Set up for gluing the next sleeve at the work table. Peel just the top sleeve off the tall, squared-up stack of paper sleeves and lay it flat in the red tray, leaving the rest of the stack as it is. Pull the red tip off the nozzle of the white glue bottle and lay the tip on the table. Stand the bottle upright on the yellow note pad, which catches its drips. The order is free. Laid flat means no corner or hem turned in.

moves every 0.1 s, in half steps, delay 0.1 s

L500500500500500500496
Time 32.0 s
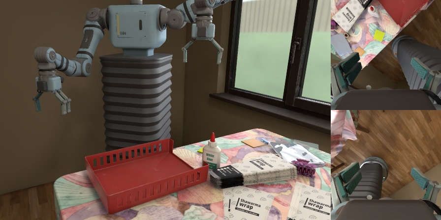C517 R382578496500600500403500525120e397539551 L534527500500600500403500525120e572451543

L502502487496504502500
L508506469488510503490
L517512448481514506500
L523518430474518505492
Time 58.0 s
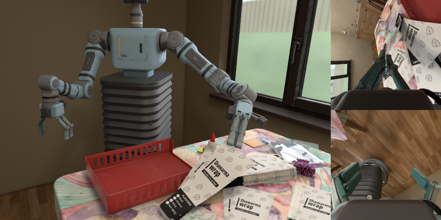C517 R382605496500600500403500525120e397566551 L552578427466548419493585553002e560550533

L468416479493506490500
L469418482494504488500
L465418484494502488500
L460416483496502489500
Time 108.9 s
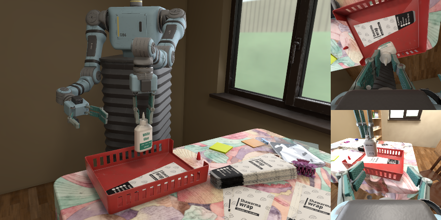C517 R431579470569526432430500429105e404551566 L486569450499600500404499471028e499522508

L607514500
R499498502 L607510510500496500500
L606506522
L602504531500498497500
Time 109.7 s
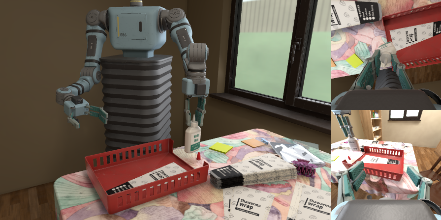C517 R431579470569526433430500428105e404551566 L529573462499600499406499467028e534533520

L581512566
L574512575503498500500
L568512583
L562514587
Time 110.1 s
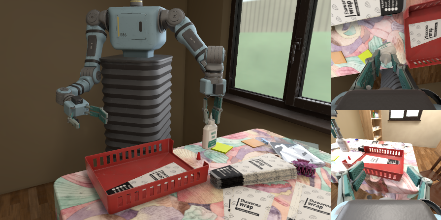C517 R431579470569526433430500428105e404551566 L543575474500600498406499466028e550533531

L561516588
L561518586
L555522576504498501500
L546526565
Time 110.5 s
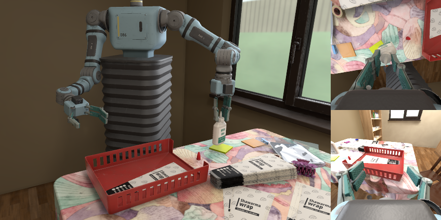C517 R431579470569526433430500428105e404551566 L556579492500600499406500466028e572519549

L525530536
L508532513
L502526501
L500516500
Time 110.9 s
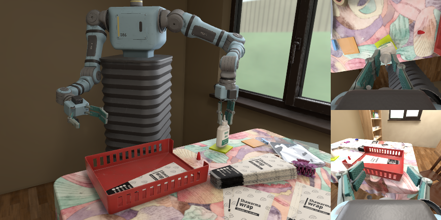C517 R431579470569526432430500429105e404551566 L561586499499600501406500465028e578509554

L499508502
hold
hold
hold
L500500500
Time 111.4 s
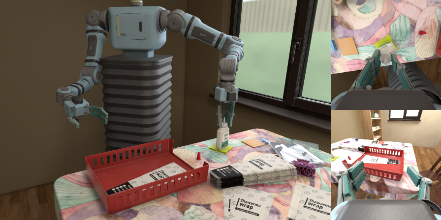C517 R431579470569526432430500429105e404551566 L561587499500600500406500465028e577513554

L500502500
L500502500
L500498500
hold
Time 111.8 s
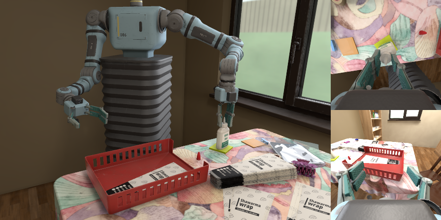C517 R431579470569526432430500429105e404551566 L561587499500600500406500465028e577513554

hold
hold
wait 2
L499500502500500500532
hold
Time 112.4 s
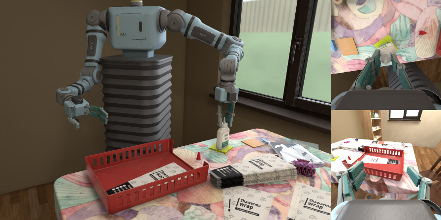C517 R431579470569526432430500429105e404551566 L561587499500600500406500465028e577513554

L500500500
hold
hold
hold
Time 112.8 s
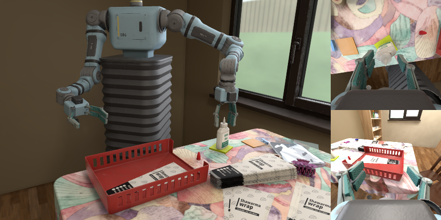C517 R431579470569526432430500429105e404551566 L561587499500600500406500465060e577513554

L500498500
L500484497
L500468493
L502452477
L504446461
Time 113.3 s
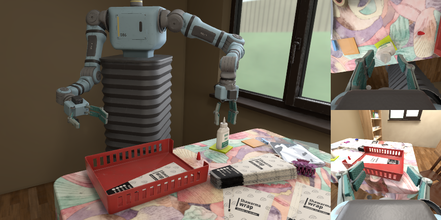C517 R431579470569526432430500429105e404551566 L561583498500600500406500465060e578508552

L505446444
L505452436
L503454432
L500456433
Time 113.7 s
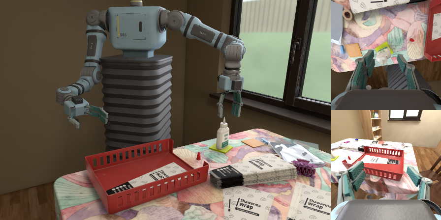C517 R431579470569526432430500429105e404551566 L562572486499600501406500465060e572516543

L500460440
L499470454
L499482472
hold
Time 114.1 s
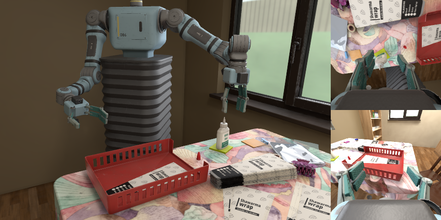C517 R431579470569526432430500429105e404551566 L562564476499600501406499465060e564519534

hold
hold
hold
hold
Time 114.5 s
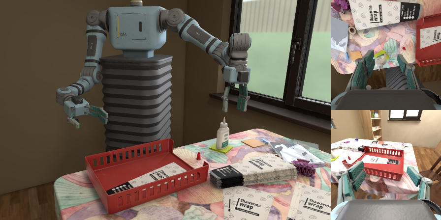C517 R431579470569526432430500429105e404551566 L562564474500600500406500465060e563520532

hold
hold
hold
hold
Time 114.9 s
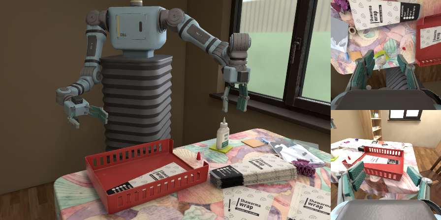C517 R431579470569526432430500429105e404551566 L562564474500600500406500465060e563520532

hold
hold
hold
hold
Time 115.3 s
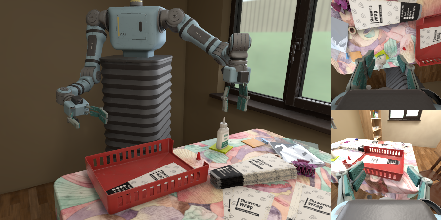C517 R431579470569526432430500429105e404551566 L562564474500600500406500465060e563520532

done
